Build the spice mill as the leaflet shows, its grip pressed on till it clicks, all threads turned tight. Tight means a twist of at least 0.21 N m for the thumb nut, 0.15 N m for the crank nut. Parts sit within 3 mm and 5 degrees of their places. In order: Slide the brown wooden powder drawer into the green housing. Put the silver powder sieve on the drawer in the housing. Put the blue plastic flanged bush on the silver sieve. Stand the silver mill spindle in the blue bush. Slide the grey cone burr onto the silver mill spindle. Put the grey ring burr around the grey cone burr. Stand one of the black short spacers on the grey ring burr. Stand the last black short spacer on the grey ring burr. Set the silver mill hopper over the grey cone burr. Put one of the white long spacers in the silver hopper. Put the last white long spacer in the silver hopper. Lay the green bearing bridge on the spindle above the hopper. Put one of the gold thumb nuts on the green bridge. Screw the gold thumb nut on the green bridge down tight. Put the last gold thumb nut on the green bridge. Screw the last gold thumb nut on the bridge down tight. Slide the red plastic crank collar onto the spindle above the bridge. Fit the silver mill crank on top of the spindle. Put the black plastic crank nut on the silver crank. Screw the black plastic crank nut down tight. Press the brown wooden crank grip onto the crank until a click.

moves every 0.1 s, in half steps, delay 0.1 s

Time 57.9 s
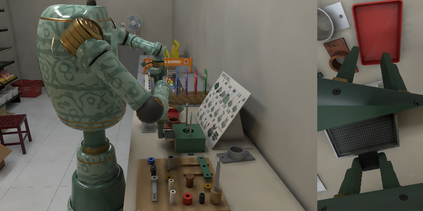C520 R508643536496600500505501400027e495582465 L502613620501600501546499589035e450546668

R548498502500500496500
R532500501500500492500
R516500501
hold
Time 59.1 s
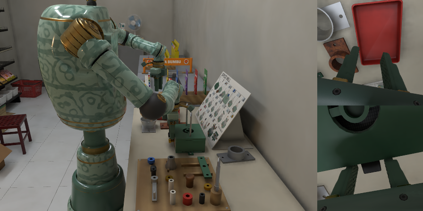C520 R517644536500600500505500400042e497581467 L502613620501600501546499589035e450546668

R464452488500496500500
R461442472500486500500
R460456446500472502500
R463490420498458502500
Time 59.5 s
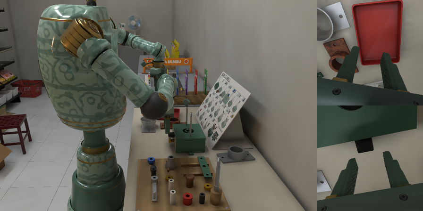C520 R511634534500600501509501400042e498578461 L502613620501600501546499589035e450546668

R466518404498450500500
R466526400500446500500
R466526400500446500500e446496408
R468526405500448500500
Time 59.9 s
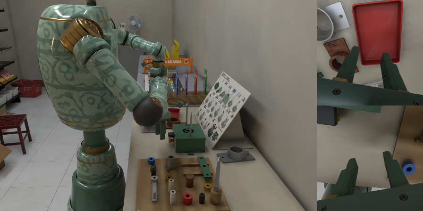C520 R502636512500600501548501412042e489577437 L502613620501600501546499589035e450546668

R474524417500456500500
R479518435498466500500
R488510459498478500500
R495504484500490500500
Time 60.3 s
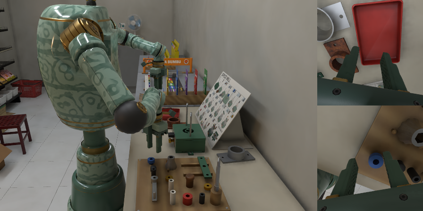C520 R497641496501600501572500430042e481573425 L502613620501600501546499589035e450546668

hold
hold
R492518494
R486536489
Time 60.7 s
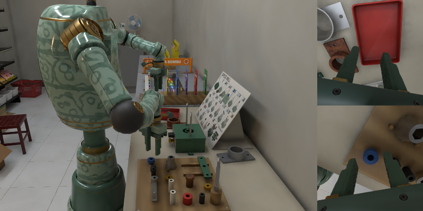C520 R497641495501600501573500432042e481573424 L502613620501600501546499589035e450546668

R488542491
R494538496
R498524498
hold
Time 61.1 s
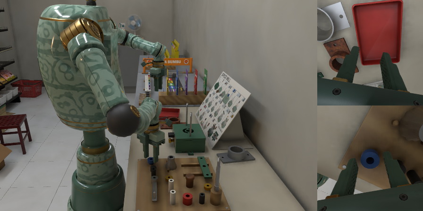C520 R495650493501600501573500432042e477576425 L502613620501600501546499589035e450546668

hold
hold
hold
R500500500500500500460
R500500500500500500460
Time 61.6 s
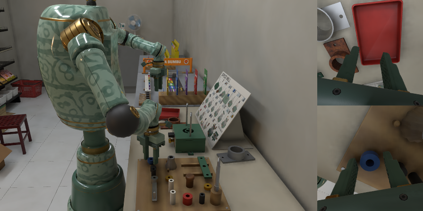C520 R495651493501600501573500432037e477576425 L502613620501600501546499589035e450546668

R500498500500500500473
hold
R500496502
R500474502
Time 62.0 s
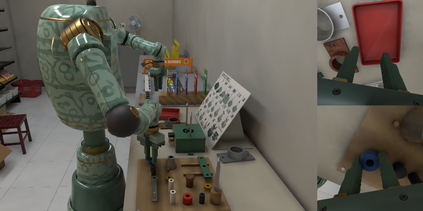C520 R495651493501600501573500432027e477576425 L502613620501600501546499589035e450546668

R502450508
R513440535
R525440565
R538442586
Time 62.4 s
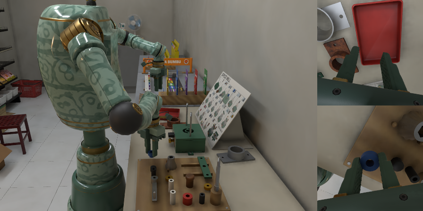C520 R496642496501600501573500432027e481574426 L502613619501600501546499589035e450546668

R548446590
R558450585
R571456577
R581460570e549482576
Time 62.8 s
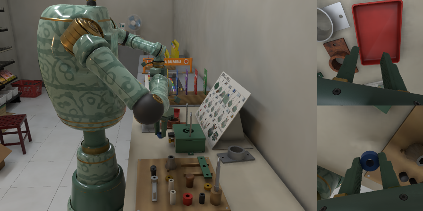C520 R508629517500600500573500432027e499572447 L502613620501600501546499589035e450546668

R587462564e541480574
R589464562e537476574
R588466560e531474573
R572474547
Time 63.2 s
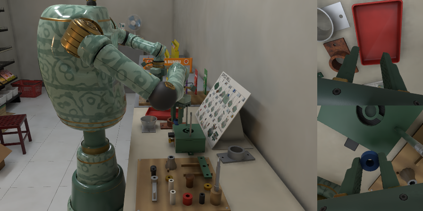C520 R527621531500600500573501432027e507567463 L502613620501600501546499589035e450546668

R551480532
R525490515
R508496504
R500500498500500500500
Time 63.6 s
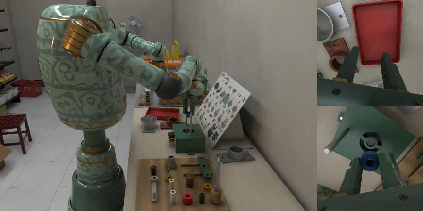C520 R536617538500600501573500432027e509564469 L502613620501600501546499589035e450546668

R500500498
hold
R500502500
R498518500
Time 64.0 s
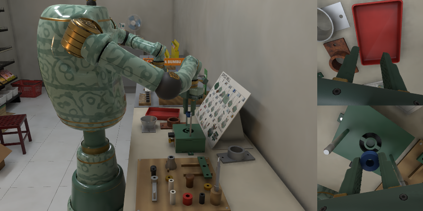C520 R536617537500600501573500432027e509564470 L502613620501600501546499589035e450546668

R498536498
R500546498
R500546498
R500544500
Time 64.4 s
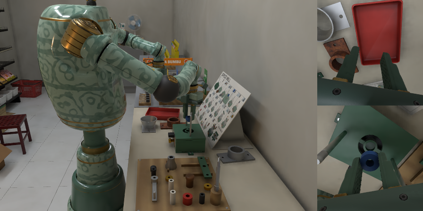C520 R537625537500600500573500432027e507569471 L502613620501600501546499589035e450546668

R500542500
R498532500
R498520500
R500514498
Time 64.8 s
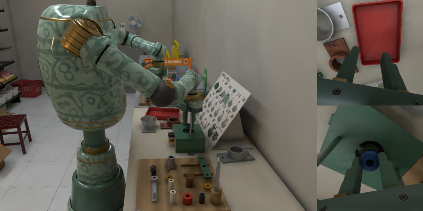C520 R536633537500600500573500432027e505572472 L502613620501600501546499589035e450546668

R500512498
hold
hold
hold
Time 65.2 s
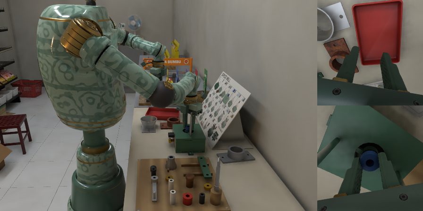C520 R537635537501600501573500432027e504572472 L502613620501600501546499589035e450546668

R496504500
R494502500
R496502498
R498502496
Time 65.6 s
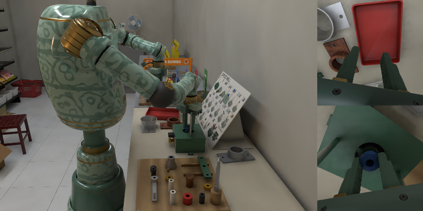C520 R536635537500600501573500432027e504573472 L502613620501600501546499589035e450546668

R502500498
R504498498
R504498500
R504498502
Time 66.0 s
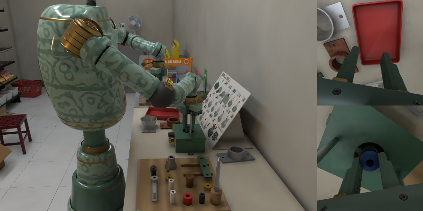C520 R536635537500600501573501432027e504572472 L502613620501600501546499589035e450546668

R502498504
hold
R500498504
R498498504
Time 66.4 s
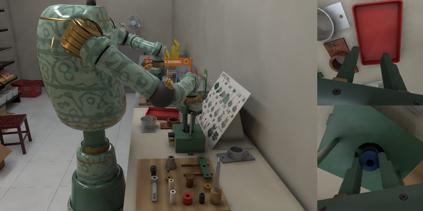C520 R536635537499600500573500432027e504572472 L502613620501600501546499589035e450546668

R496500502
R496500500
R498500500
R500502500
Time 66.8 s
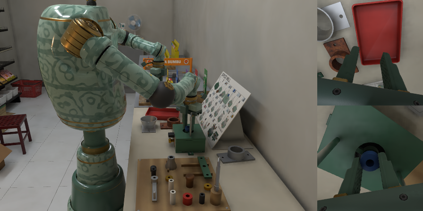C520 R536635537500600500573500432027e504573472 L502613620501600501546499589035e450546668

hold
hold
hold
R500502500
R500506500
